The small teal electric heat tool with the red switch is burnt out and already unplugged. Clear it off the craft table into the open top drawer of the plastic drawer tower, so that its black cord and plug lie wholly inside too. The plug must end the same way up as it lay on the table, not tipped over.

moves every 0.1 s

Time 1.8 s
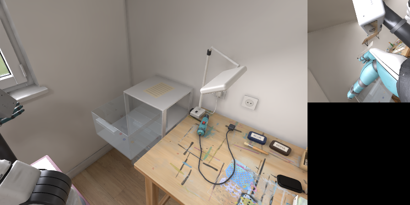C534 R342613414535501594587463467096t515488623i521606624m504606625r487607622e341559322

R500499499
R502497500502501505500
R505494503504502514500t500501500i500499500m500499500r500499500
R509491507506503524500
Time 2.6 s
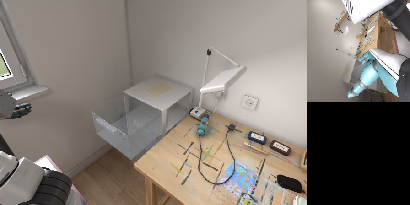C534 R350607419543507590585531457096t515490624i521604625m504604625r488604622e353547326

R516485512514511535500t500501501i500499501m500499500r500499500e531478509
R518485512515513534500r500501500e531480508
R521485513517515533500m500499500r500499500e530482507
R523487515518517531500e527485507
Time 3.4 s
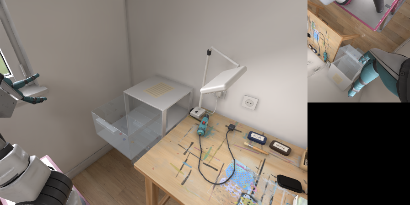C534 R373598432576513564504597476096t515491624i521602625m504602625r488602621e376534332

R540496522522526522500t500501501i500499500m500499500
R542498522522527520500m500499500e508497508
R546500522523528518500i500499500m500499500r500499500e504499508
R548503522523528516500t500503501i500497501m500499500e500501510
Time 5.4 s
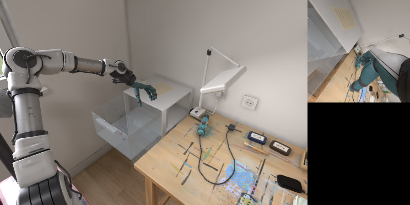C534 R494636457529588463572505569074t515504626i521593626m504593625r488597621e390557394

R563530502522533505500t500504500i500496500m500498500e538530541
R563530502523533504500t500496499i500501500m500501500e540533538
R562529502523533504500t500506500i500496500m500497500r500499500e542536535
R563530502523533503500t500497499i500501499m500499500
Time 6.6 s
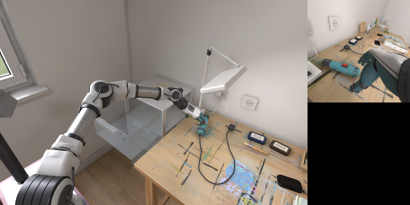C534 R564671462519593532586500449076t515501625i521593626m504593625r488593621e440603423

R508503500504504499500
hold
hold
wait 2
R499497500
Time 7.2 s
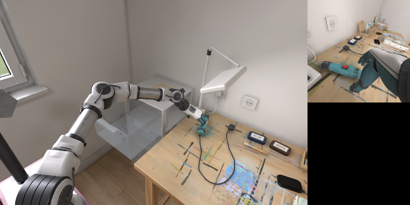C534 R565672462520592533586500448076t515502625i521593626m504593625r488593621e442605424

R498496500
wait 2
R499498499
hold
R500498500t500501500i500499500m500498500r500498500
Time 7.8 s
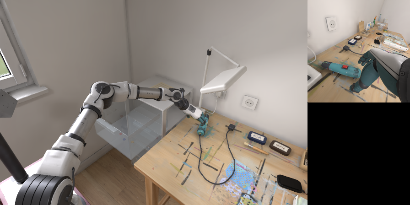C534 R565671462520592533586500448076t515502625i521593626m504593625r488593621e441604424

R508501502500499502500t500507500i500498500
R519506505500498504500t500501500i500500499m500498500r500497500
R531512509500496507500t500502500i500497500m500497500r500497500
R538518513499494509500t500502500i500496500m500496500r500496500
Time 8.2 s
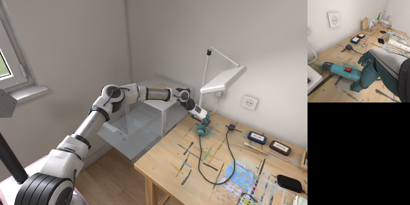C534 R574675465512594533587506452070t515505625i521590626m504589625r488589621e453607421

R535522513499495508500t500502500i500498500m500499500
R524526513500496506500t500515499i500492500m500496499r500498501
R512527512t500501500i500499500m500499500
R505527510t501515499i500490500m500493500r500499500
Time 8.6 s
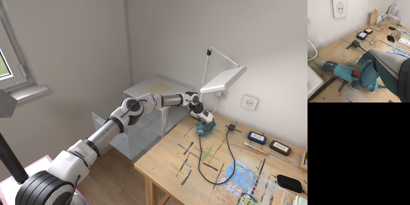C534 R583687471503594533589512456058t515512625i521585626m504586625r488587622e474620414

R501521509500499500500t500495500i500501500m500499501
R500516506
R499508502t499491500m500502500
R499502501
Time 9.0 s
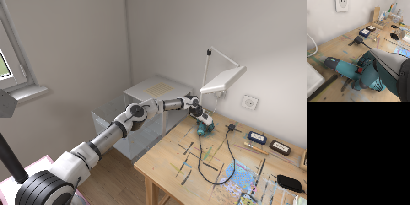C534 R583693473503595532589512456061t515509625i521585626m504585626r488586621e477627412

Rt500499500
hold
Rt500503500i500498500m500496500r500496500
Rt500504500i500496500m500495500r500495500
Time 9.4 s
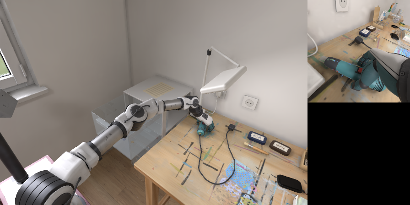C534 R584693473503595533589512456059t515510625i521584626m504583625r488584621e478627412

Rt500504500i500496500m500495500r500495500
Rt500504500i500495500m500495500r500495500
Rt500504500i500495500m500495500r500495500
Rt500504500i500495500m500495500r500495500
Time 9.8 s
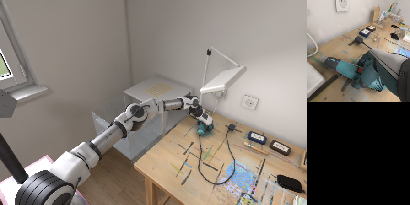C534 R583693473503595533589512456048t515514625i521578626m504576625r488578621e478627412

Rt500504500i500495500m500495500r500495500
Rt500499500i500494500m500495500r500495500
Ri500494500m500495500r500495500
Ri500494500m500500499r500495500
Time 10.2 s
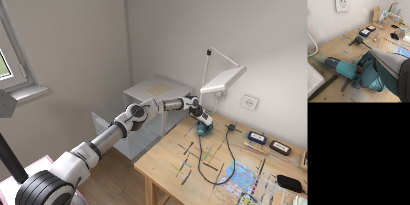C534 R584693473503595533589512456043t515513625i521571626m504572626r488571621e478627412

Ri500494500m500501500r500495500
Rt500506499i500497499m500498499r500494500
Rt501523496i500490497m500493498r500498499
Rt503537490i499483494m500489497r500496499
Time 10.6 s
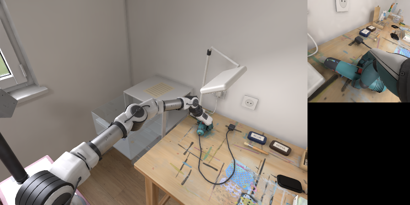C534 R583693473503595533589512457040t515514624i521569625m504570625r488569622e478627412

R498497499t504542487i499479493m500489497r500494498
R498487499501501500500r500494499
R497475500501502500500t503541487i500477492m500488496
R495458501500502500500e494482502
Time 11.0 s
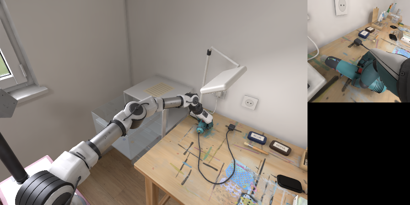C534 R583688473503594533588513455038t516516624i521569625m504569625r487569622e477624412

R492446500500503500500r501494498
R487443500500504500500
R480446500500504500500
R469453501500505500500
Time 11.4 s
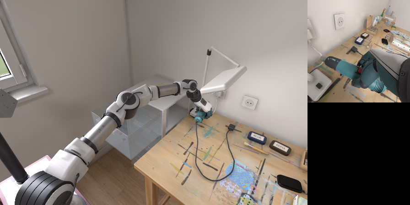C534 R578668473505594533586513451038t516516624i521569625m503569625r488569622e470612414

R458462501500506500500
R449476500499507500500e447480516
R444486500499507500500
R441494500499507500500
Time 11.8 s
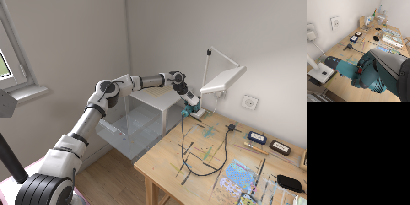C534 R556657474508594533581513442038t516516624i521569625m503569625r488569622e448601421

R442497499500508501500
R442498499500508501500
R443498499499507500500t501541486m501488496
R441498501499507500500e449502503
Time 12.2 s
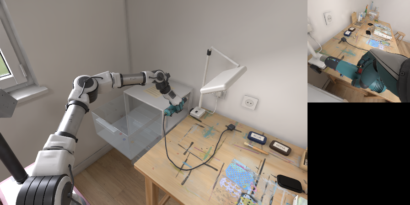C534 R532657474511594532574513434038t515516624i521569625m504569625r488569622e425597423

R443499502499507500500
R442499504500508501500
R444498505500508501500
R443498507499508501500
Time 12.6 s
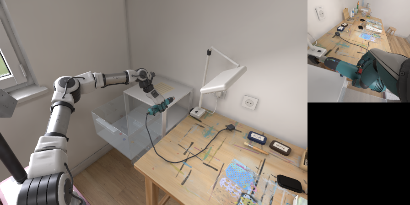C534 R509657476514594531566514427038t515516624i521569625m504570625r488570622e405597423

R444498509499508500500
R443499511500509500500e468512496
R446499513500509501500e473513497
R445499516500509501500
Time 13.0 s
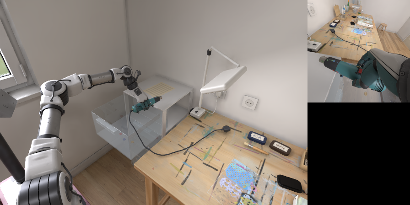C534 R485657482518594529556514419038t514516624i522569625m504570625r488570622e391601421

R446498517500509501500
R447498519500509501500
R446498520500509501500
R447499520500509500500
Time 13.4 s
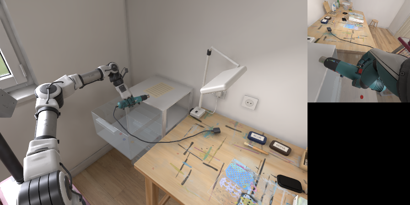C534 R463657490521594526545514412038t514516624i522569625m504570625r488570622e385604420

R448501519500509500500t504541487i499478493
R451512518501509501500e502518505
R457525516501508501500
R472538510500506501500
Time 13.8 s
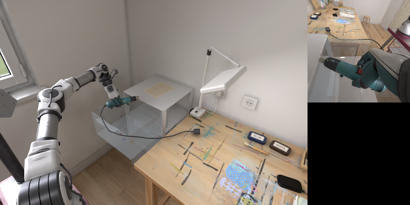C534 R444665498525594524535515407038t514516624i522568625m504570625r488570622e384611421

R484547505500504501500
R498551502500501501500
R506551502500497500500
R515548502500492500500e503529503
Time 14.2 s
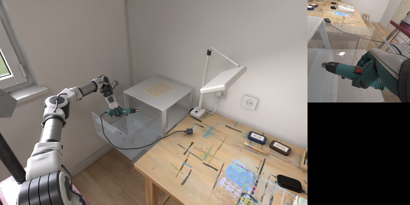C534 R444687499524594523535514407038t514516624i522569626m504569624r488567621e386622423

R522544504500488500500e505529503
R528540505500487499500
R529536505500487499500t505541486
R527531505500490499500
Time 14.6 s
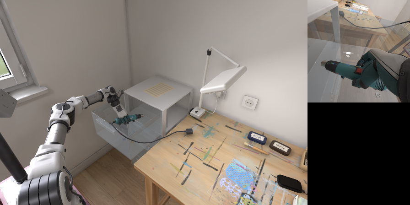C534 R455704502520594526551513415038t515516624i522569626m504569624r488568621e389633425

R524526505500494499500
R522522504500497500500
R520519504500498500500
R516514503
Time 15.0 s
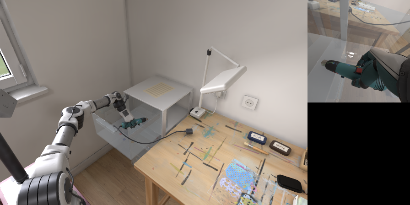C534 R464715504519595526555512417038t515516624i522569626m504569624r488567621e398640427

R511510502t503535490i498480494m500490497r500496499
R506505500501500500500t501516498i499492498m500495499r500498499
Rt500499500i500501500m500501500r500500499
R500499499t500497500i501503500m500503500r500502499
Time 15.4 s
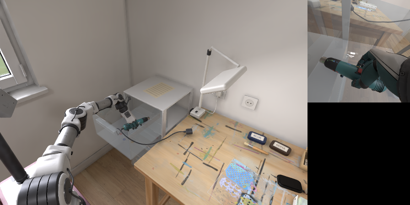C534 R466717504519594527555512418042t515513625i521570626m504571625r487570621e401642427

Rt500496500i501505500m500505500r500504500
Rt500490499i500516500m500514500r501510501
Rt500494500i499513500m500511500r501513500
R500498499t500498500r500512500
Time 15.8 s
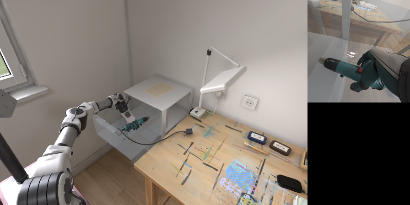C534 R466717504519594527555512418063t515506624i521584626m504583625r488582622e402642427

Rt500503500m500502500r499506500
Rr499501500
Ri500499500
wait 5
R501498498
